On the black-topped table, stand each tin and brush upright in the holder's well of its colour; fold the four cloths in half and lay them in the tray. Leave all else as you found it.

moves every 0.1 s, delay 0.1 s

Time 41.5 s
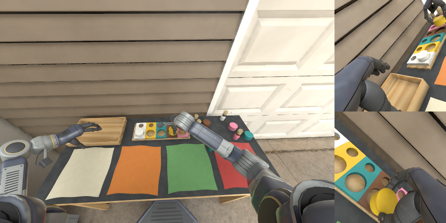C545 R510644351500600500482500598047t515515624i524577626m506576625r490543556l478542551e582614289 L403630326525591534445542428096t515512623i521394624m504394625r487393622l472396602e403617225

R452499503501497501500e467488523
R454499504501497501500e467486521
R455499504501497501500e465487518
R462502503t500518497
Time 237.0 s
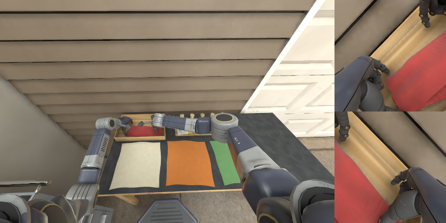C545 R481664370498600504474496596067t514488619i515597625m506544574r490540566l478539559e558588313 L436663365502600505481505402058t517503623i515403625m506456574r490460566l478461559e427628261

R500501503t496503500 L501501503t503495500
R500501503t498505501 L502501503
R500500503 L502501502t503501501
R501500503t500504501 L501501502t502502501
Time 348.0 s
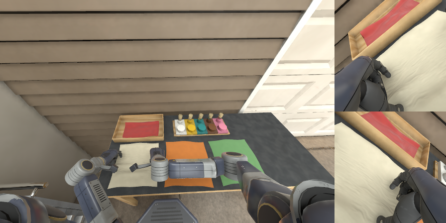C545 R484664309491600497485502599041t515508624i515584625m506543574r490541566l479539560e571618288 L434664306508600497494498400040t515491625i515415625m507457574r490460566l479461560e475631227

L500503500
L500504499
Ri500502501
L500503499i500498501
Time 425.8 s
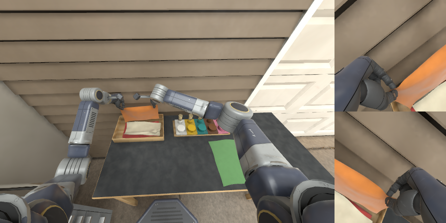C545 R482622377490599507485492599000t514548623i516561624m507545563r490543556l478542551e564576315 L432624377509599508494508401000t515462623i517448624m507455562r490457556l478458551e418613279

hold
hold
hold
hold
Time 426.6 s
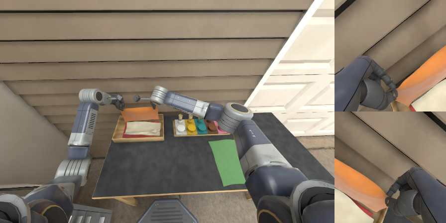C545 R482624375490599507485492599000t514548623i516562624m507545563r490543556l478542551e565577315 L432624375509599508494508401000t515462623i517448624m507455562r490457556l478458551e418614278

R501515493501499500500 L501507493
R501517496 L502511496501500500500
R501517498501500500500 L501512498
R501517498 L501513497501500500500
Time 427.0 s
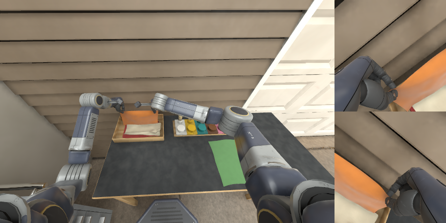C545 R482631373490599508485491598000t514548622i516561624m507545563r490543556l478542551e566580314 L432628373509599509494509401000t515462623i517448624m507455562r490457556l478458551e419617275

R501514494502500501500 L501512493502500500500
R501511489503500501500 L501510488503500500500
R501507487503500501500 L501508485503500500500
R501506486503500501500e504504498 L501508484503500500500
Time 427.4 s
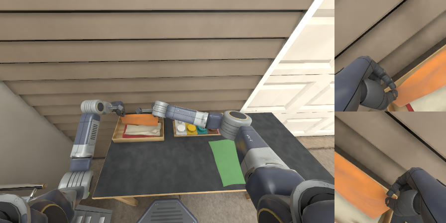C545 R482638369489599511485487598000t513548622i516561624m507545563r490543556l478542551e567586312 L432633369509599512494513401000t515462623i517448624m507455562r490457556l478458551e421622268

R502507487503500500500 L501509484503500500500
R502508487502500500500 L501509485e505509482
R501508487 L501509485501500500500e505508484
R501508488501500500500 L502510485501500500500e507509484
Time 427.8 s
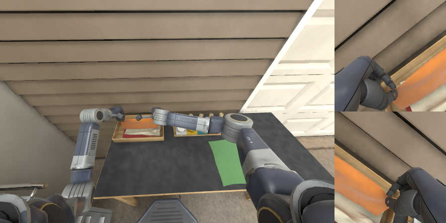C545 R483641365489598514485484598000t513548622i516561624m507545563r490543556l478542551e569587311 L432637363509598515494516401000t515462623i517448624m507455562r490457556l478458551e424626262

R501509488 L502511486
R501509489501500500500 L501511487
R501510490 L501511488
R501511490 L501512488
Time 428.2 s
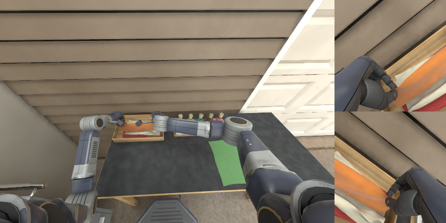C545 R483645360489598516485483597000t513548622i516561624m507545563r490543556l478542551e570590310 L433642358509598516494517402000t515462623i517448624m507455562r490457556l478458551e428630255

R501510492 L501511490
R501509493 L501510492
R501508494 L500509493
R501506495 L501507494
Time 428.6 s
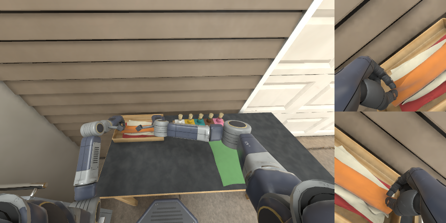C545 R483649357489598516485483597000t513548622i516561624m507545563r490543556l478542551e570593308 L433647354509598516494517402000t515462623i517448624m507455562r490457556l478458551e432632250

R501503497 L501503496
hold
hold
hold
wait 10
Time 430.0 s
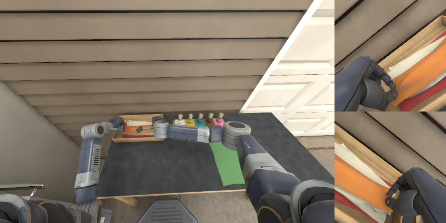C545 R483651356489598516485483597000t513548622i516561624m507545563r490543556l478542551e570595308 L433648353509598516494517402000t515462623i517448624m507455562r490457556l478458551e433633248

hold
hold
hold
hold
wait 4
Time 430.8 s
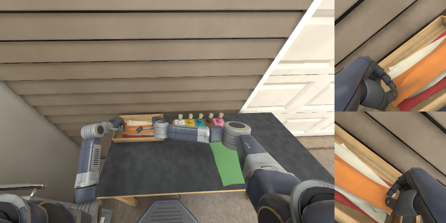C545 R483651356489598516485483597000t513548622i516561624m507545563r490543556l478542551e570595308 L433648353509598516494517402000t515462623i517448624m507455562r490457556l478458551e433633248

hold
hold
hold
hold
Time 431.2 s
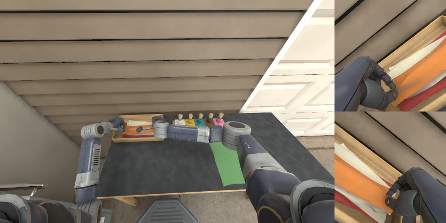C545 R483651356489598516485483597000t513548622i516561624m507545563r490543556l478542551e570595308 L433648353509598516494517402000t515462623i517448624m507455562r490457556l478458551e433633248

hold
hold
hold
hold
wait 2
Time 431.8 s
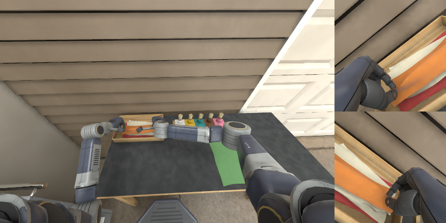C545 R483651356489598516485483597000t513548623i516561624m507545563r490543556l478542551e570595308 L433648353509598516494517402000t515462623i517448624m507455562r490457556l478458551e433633248

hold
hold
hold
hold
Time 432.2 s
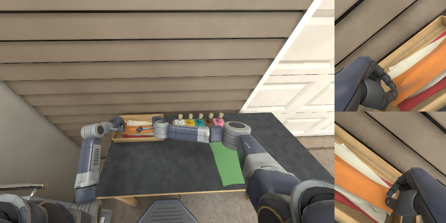C545 R483651356489598516485483597000t514548623i516561624m507545563r490543556l478542551e570595308 L433648353509598516494517402000t515462623i517448624m507455562r490457556l478458551e433633248

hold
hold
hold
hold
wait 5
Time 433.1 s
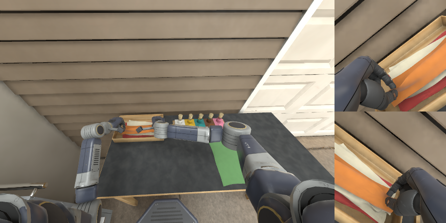C545 R483651356489598516485483597000t514548623i516561624m507545563r490543556l478542551e570595308 L433648353509598516494517402000t515462623i517448624m507455562r490457556l478458551e433633248

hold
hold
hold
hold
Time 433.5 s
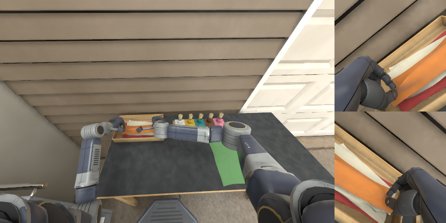C545 R483651356489598516485483597000t514548623i516561624m507545563r490543556l478542551e570595308 L433648353509598516494517402000t515462623i517448624m507455562r490457556l478458551e433633248

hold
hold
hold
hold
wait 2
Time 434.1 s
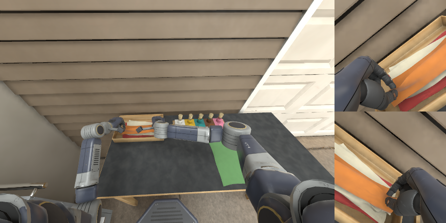C545 R483651356489598516485483597000t514548623i516561624m507545563r490543556l478542551e570595308 L433648353509598516494517402000t515462623i517448624m507455562r490457556l478458551e433633248

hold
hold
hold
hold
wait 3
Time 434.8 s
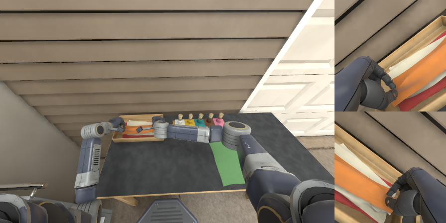C545 R483651356489598516485483597000t514548623i516561624m507545563r490543556l478542551e570595308 L433648353509598516494517402000t515462623i517448624m507455562r490457556l478458551e433633248

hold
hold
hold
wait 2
R500495501e499495503 L500495501
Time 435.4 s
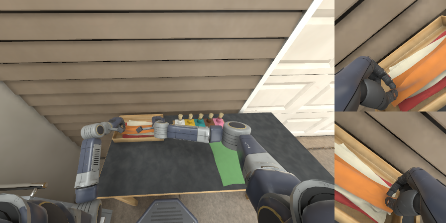C545 R483651356489598516485483597000t514548623i516561624m507545563r490543556l478542551e570595308 L433648353509598516494517402000t515462623i517448624m507455562r490457556l478458551e433633248

R500491503e499492504 L500491504
R500489504 L501488506
R500487505499500500500 L501487506
R501485506 L500485507
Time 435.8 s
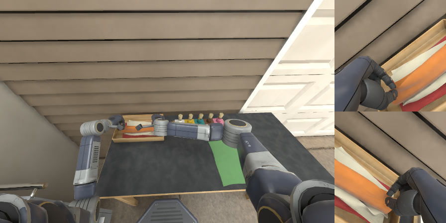C545 R483647358489598515485483597000t514548623i516561624m507545563r490543556l478542551e570592309 L433645355509598516494517402000t515462623i517448624m507455562r490457556l478458551e431632251

R501484507499500500500 L500483509499500500500
R501482509 L501482510
R500481510499500500500 L500480511499500500500
R500480510498500500500e497486506 L500480513498500500500
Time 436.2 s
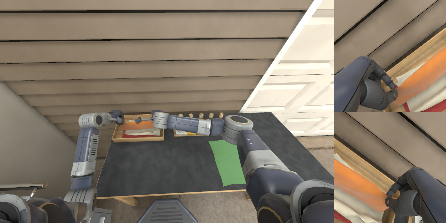C545 R483640362489598514485485598000t514548623i516561624m507545563r490543556l478542551e570589310 L433638359509598515494515401000t515462623i517448624m507455562r490457556l478458551e426629257

R500480510498500500500e496486506 L500480514498500500500
R500481511498500500500e495486506 L500481514498500500500
R500483511498500500500 L500482513498500500500
R500484510498500500500 L501484513498500500500
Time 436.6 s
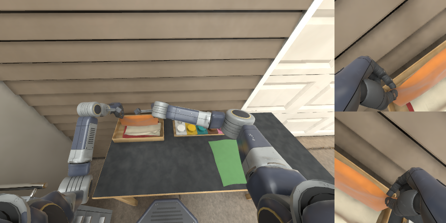C545 R482632367489599511485488598000t514548623i516561624m507545563r490543556l478542551e569583313 L432630366509599511494512401000t515462623i517448624m507455562r490457556l478458551e421623266

R501486510 L500486512
R501489510499500500500 L500488511499500500500
R500491509 L500490510
R500493507 L501492509
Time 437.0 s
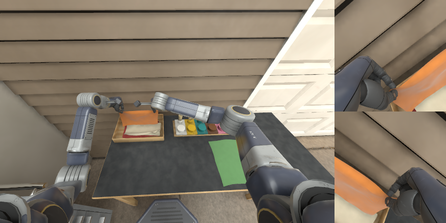C545 R482627371490599508485490598000t514548623i516561624m507545563r490543556l478542551e567579314 L432624371510599509494509401000t515462623i517448624m507455562r490457556l478458551e418617274

R500495506500500500500 L501494508
R501496505499500500500 L501495507500500501500
R501496504 L500496504
L500497501
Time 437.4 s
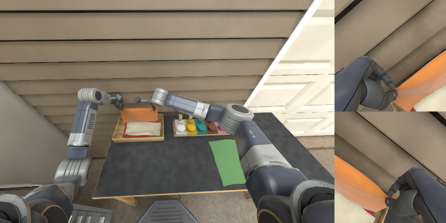C545 R482625374490599507485491599000t514548623i516561624m507545563r490543556l478542551e565578314 L432622375509599508494509401000t515462623i517448624m507455562r490457556l478458551e417614278

hold
hold
hold
hold
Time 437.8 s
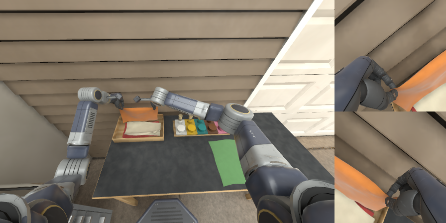C545 R482625375490599507485491598000t514548623i516561624m507545563r490543556l478542551e565578314 L432622375509599508494509401000t515462623i517448624m507455562r490457556l478458551e417613279

hold
L501499499499500500500
hold
hold
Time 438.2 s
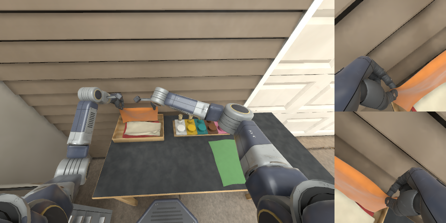C545 R482625375490599507485491598000t514548623i516561624m507545563r490543556l478542551e565578314 L432622375509599508494508401000t515462623i517448624m507455562r490457556l478458551e417613279

hold
hold
hold
hold
